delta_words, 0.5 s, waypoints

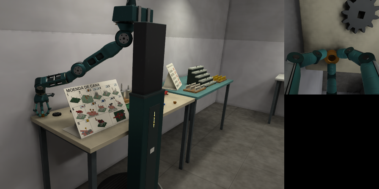R -664 554 1376, 0 100 0, 47 -1 -88, 22, tips 0 -19 151, 17 10 151, -17 10 151. Base. Camera 576, 1 27 96, 100 -4 0

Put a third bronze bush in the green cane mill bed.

R right 6 up 51 away 3 tipaway 2 cw 4 tipright 2 close 15t500528483i466481474m534481474 B500500500
